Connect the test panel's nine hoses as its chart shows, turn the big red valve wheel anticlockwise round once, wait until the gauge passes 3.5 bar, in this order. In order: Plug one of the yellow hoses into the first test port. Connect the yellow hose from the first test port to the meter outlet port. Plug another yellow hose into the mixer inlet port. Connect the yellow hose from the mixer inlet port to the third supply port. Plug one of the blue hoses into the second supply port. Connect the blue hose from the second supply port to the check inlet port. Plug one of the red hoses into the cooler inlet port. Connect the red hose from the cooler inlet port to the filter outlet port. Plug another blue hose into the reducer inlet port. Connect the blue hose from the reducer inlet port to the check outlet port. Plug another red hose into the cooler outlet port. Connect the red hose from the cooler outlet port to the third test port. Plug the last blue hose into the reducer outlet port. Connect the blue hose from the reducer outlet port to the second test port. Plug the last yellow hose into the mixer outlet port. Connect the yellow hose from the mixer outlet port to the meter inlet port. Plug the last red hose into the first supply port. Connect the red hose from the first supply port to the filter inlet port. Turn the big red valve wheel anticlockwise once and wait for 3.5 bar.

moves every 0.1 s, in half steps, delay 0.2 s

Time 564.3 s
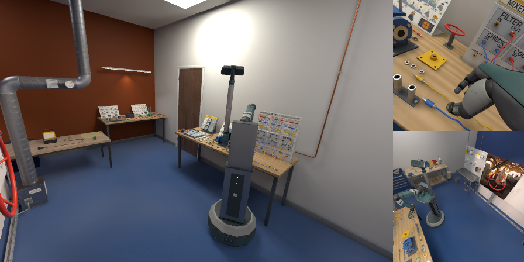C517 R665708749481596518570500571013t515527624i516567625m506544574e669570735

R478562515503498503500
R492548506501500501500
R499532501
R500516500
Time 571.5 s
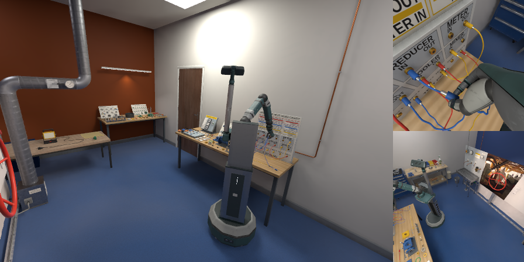C517 R743664746485578561569553451002t515535624i516560625m507545562e682539697

R574528507500520508500
R554524519
R536516521
R521510515
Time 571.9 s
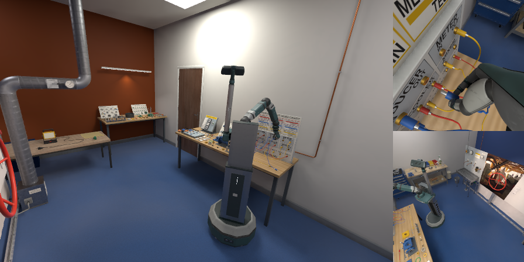C517 R761668747490576564553558438002t515535624i516560625m507545562e692549698

Rt502514495i502485495
R501502501t502509497i502491497
Rt501507498i501492498
hold
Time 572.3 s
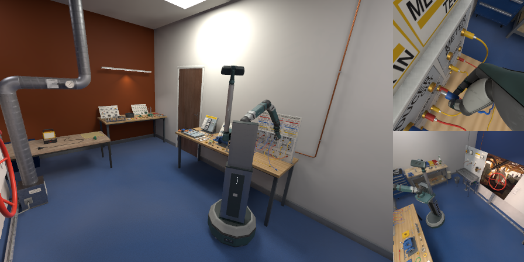C517 R765670749491576564553558438003t515535624i516560625m507545562e695555700

Rt501507498
hold
R500498500
hold
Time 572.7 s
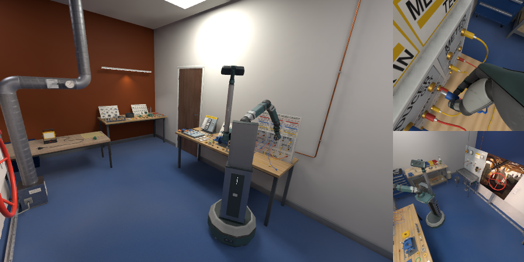C517 R765670749491576564553558438003t515534624i516560626m507545562e695555700

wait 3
R501500501
R504500504500498497500
R507500507501494496500
R510498507501494496500
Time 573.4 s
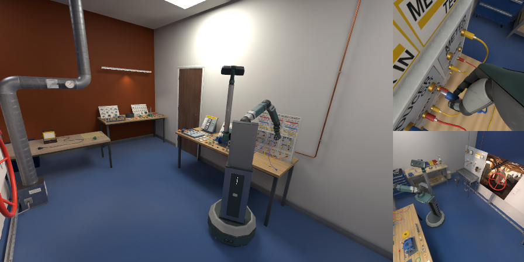C517 R765670750491576564553558438003t515534624i516560626m507545562e695555700

R510498507500496497500
R509500508
R507500507
R507500507
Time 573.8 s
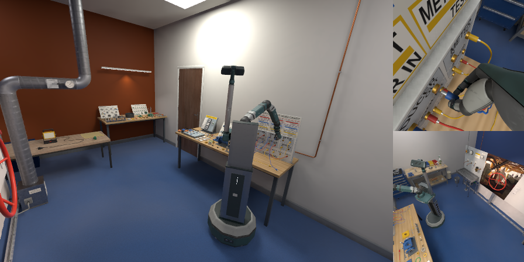C517 R767670751491576564557557441003t515534624i516560626m507545562e696556700

R506500506
R504500504
R504500504
hold
